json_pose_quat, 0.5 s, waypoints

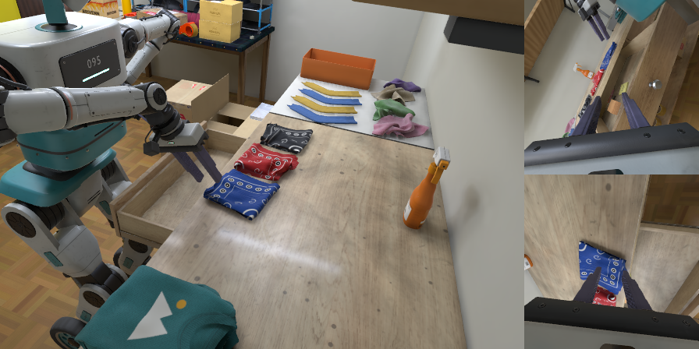R 474 -49 941, 38 30 -87, -93 15 -35, 48. L 167 269 883, 91 -37 -21, -38 -49 -79, 48. Base. Camera 763 -703 1466, -18 79 -58, 96 28 9
{"right": {"position": [0.474, -0.049, 0.941], "rotation": [0.250, -0.653, 0.715, -0.016], "gripper": 0.048}, "left": {"position": [0.167, 0.269, 0.883], "rotation": [0.170, -0.615, 0.477, -0.605], "gripper": 0.048}, "base": [0.000, 0.000, 0.000]}

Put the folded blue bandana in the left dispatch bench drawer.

{"right": {"position": [0.505, -0.050, 0.937], "rotation": [0.215, -0.650, 0.729, -0.001]}, "left": {"position": [0.360, 0.302, 0.932], "rotation": [0.024, -0.692, 0.267, -0.671]}}
